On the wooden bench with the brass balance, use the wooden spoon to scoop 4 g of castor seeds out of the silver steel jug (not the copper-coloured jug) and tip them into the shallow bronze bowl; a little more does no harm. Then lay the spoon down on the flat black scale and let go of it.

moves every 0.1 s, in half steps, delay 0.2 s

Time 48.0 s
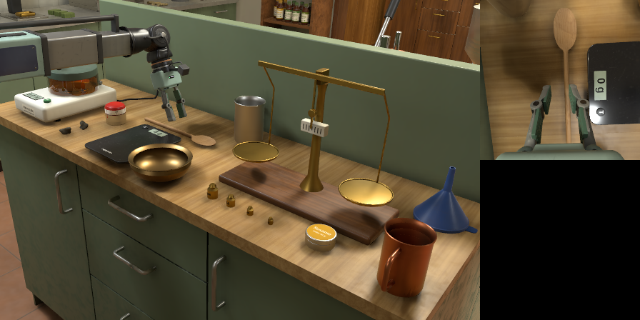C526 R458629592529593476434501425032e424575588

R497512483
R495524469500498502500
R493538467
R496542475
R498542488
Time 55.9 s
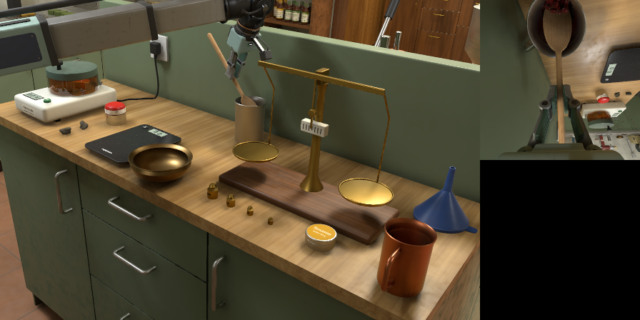C526 R499595590476592529426502432010e490545562

hold
hold
hold
hold
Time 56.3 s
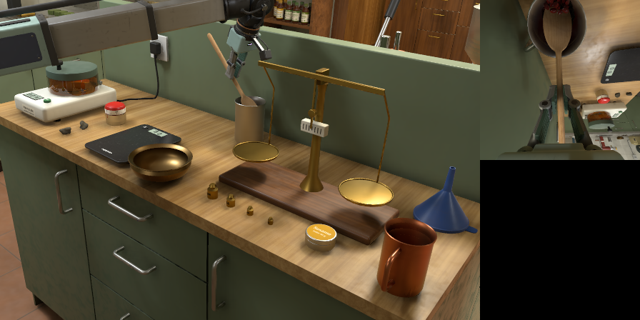C526 R499595590476593529426502432010e490545563

hold
R493500507491500491500
R485500516483500481500
R478502523474500474500
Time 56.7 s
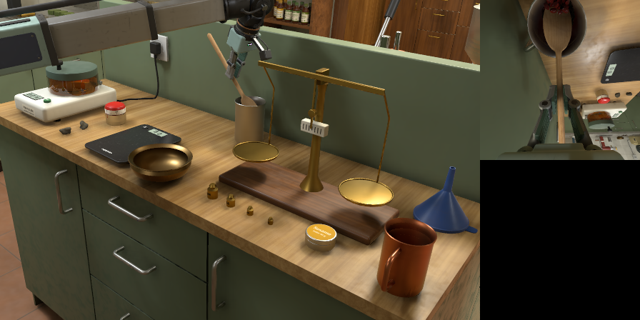C526 R499595590476593529426502432010e490545563

R478504525470500471500
R478510523470500471500
R481514521472500473500
R481518519474500474500
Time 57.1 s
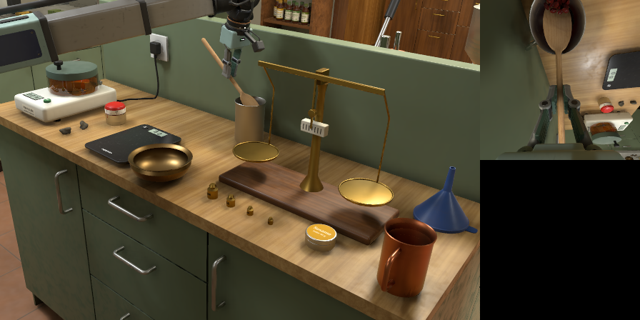C526 R496595594490598515427503432010e480543572

R483520520473500476500
R485520516475500476500
R485520516475500476500
R486520514473500476500
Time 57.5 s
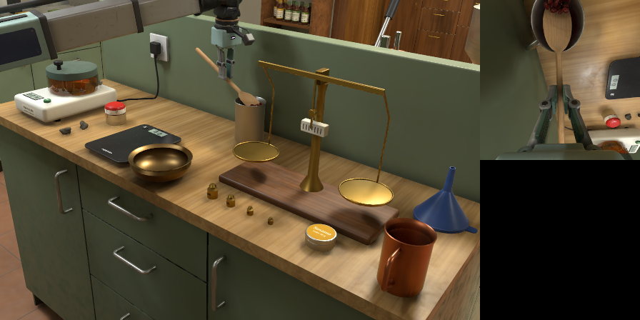C526 R493598596503600501427503432010e471545582

R486522514472498473500
R485524516470500471500
R486526514470500471500
R485526516468500471500
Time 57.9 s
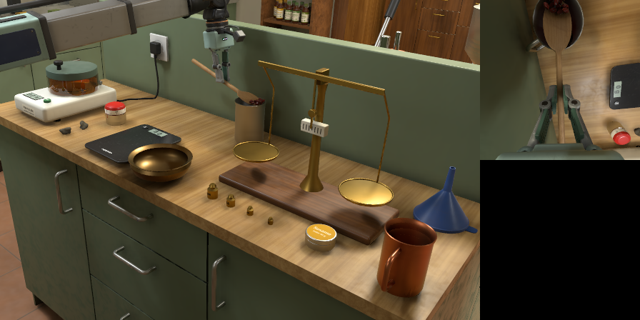C526 R491602599518597485428503431010e462549590

R488526514470500471500
R490518511477500478500
hold
hold
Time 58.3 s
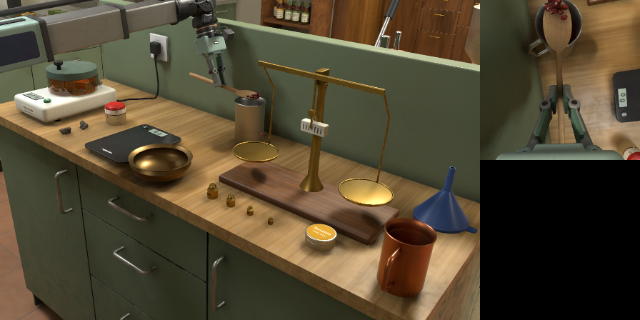C526 R489605601530591472428503431010e453556600

hold
R500500500
hold
hold
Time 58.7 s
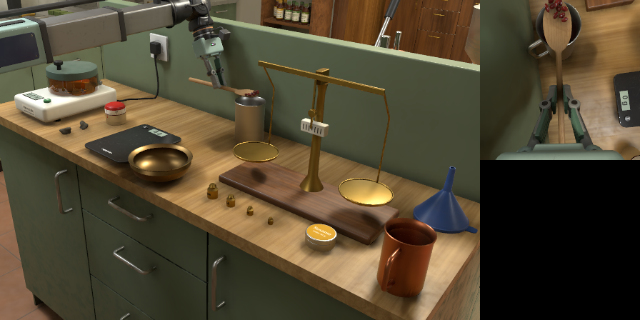C526 R489606601532590470428503431010e452557601

hold
R486496488496502497500
R470492473495504495500
R452490458493504493500
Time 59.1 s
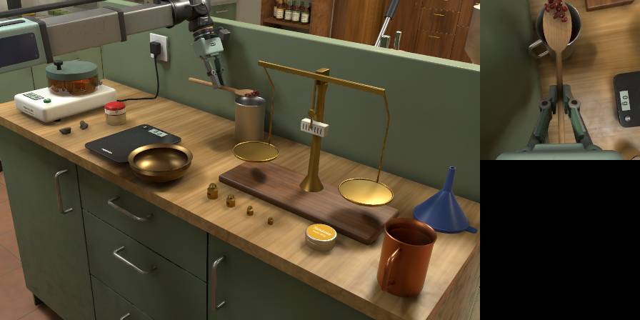C526 R488606601532590470428503431010e452557601

R439490448493506493500
R431498439495506495500
R422504431496508497500
R416510426500510500500
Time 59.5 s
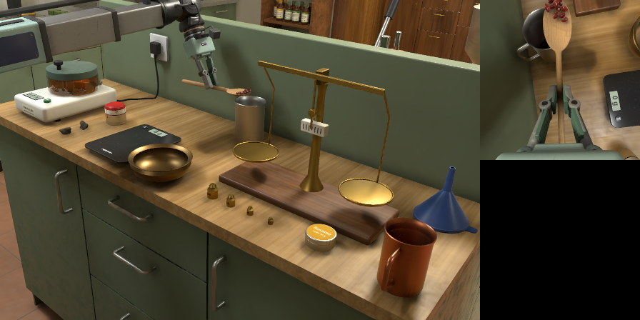C526 R480605594535587466426503432010e443557596

R413514424500510502500
R411516421502510502500
R413518424502508502500
R416522426502508502500
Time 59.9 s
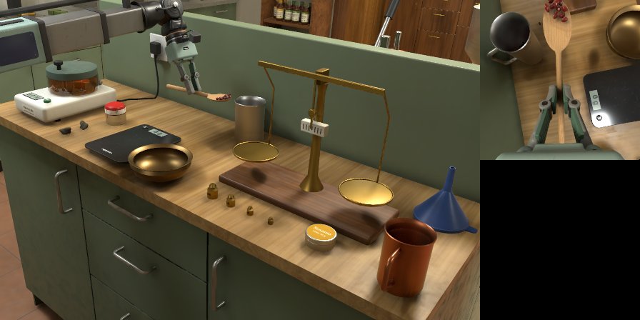C526 R466607581533588464423503437010e431559585

R422526431504508503500
R425530436503506505500
R427532438505506505500
R428534440505506505500
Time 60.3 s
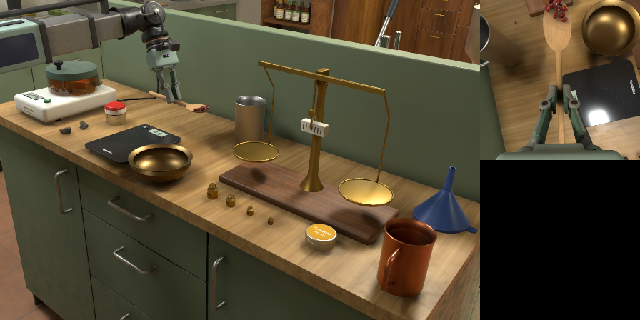C526 R455610572531588465421503439010e420561574

R428536440505506505500
R428538440505506505500
R430534441507506505500
R438526444511506508500
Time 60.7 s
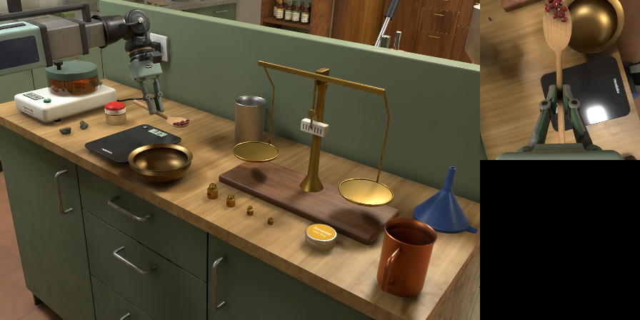C526 R443616561527590466419503442010e411565564

R447514447518504513500
R466496456526504518500
R485478465533502523500
R500464472538502526500
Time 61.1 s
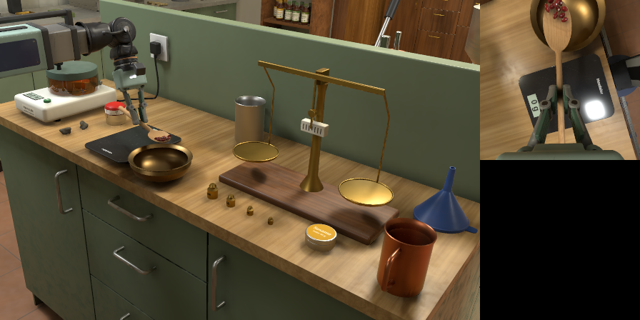C526 R436619554521594473417503444010e405566553

R510458475540500527500
R516456474542500527500
R518456473542500527500
R521456469542500529500
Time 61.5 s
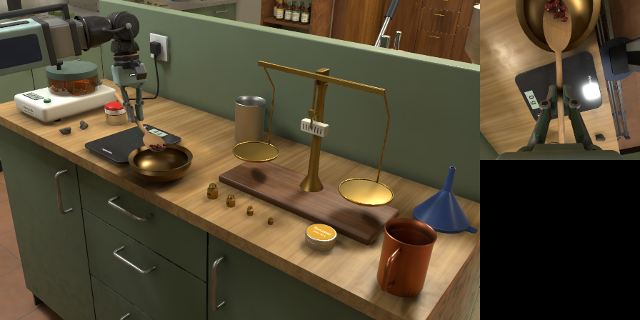C526 R436613550508599493416503445010e411559540

R524456465542500529500
R524456463542500529500
R526456464544500527500
R524458463544500529500
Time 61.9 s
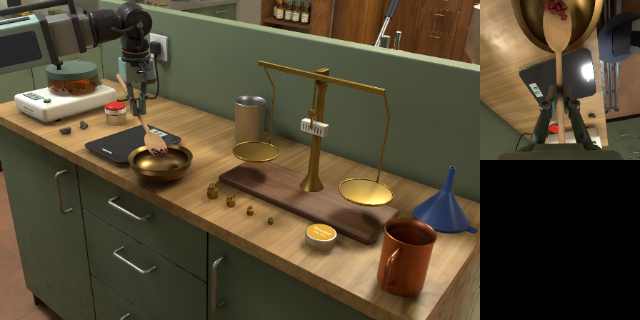C526 R440606544491598518416502446010e421554526

R526458462544500529500
R524460463540500527500
R523462467537500524500
R516472476526500516500
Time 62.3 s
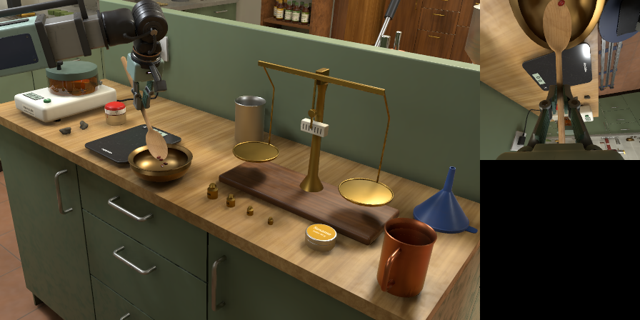C526 R443600540478590537416502446010e432553512

R510482485
hold
hold
hold
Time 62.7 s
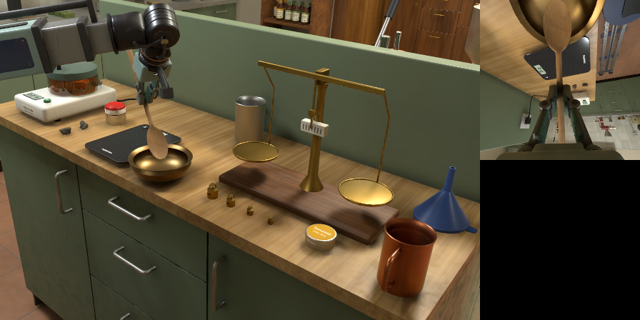C526 R445596536472584547415502447010e437553505

hold
R492492515493506495500
R483484530483512489500
R473478544472518484500
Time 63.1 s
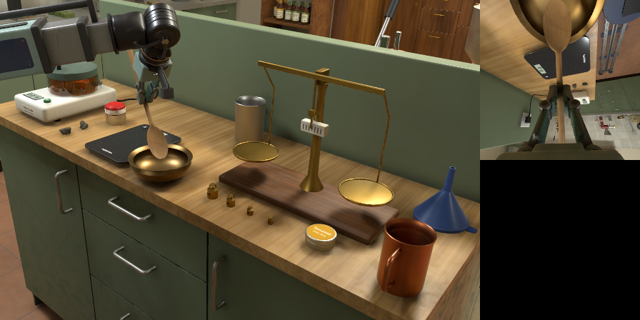C526 R445596537473584547415502447010e437552505

R468480552466522483500
R465492555462524482500
R463506557462524484500
R463524557460524484500
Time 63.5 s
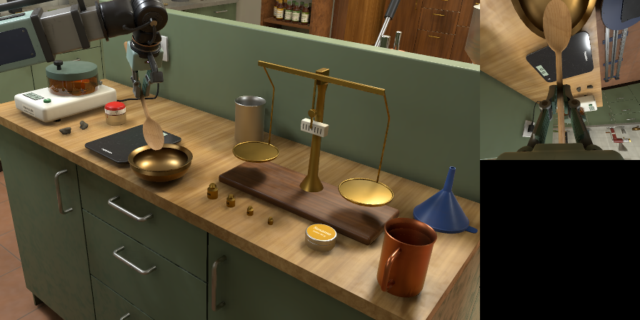C526 R441594544484592535410501456010e427546517

R461538555460526486500
R463548555459526488500
R461554553459526488500
R461556555459526488500
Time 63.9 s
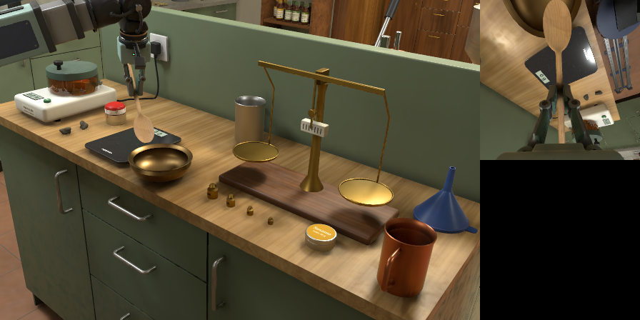C526 R435599553496599513405500469010e417548532

R461558555459526488500
R461558555459526490500
R463562553459526490500
R469568546461522490500
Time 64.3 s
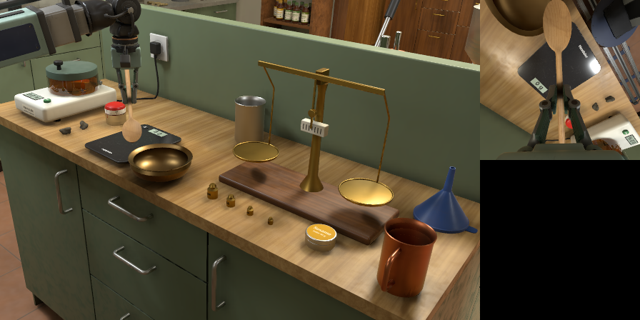C526 R429607561502600494402501481010e409554549

R473574540463520492500
R484582528467514493500
R491586519470510495500
R496578510476506498500
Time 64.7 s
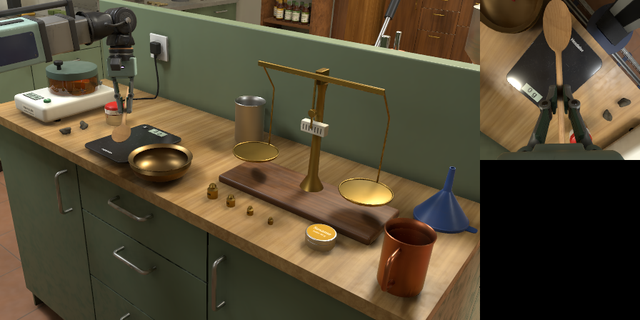C526 R425618567505596474400503492010e405564564

R499564504484504500500
R500550502490502500500
R500538500
R500524500
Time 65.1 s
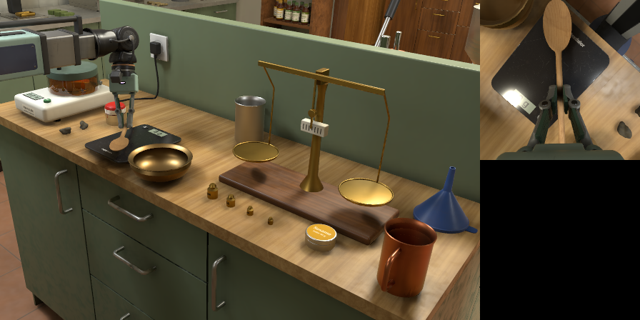C526 R425629568505593463400503494010e405575571

hold
hold
R500502500
hold
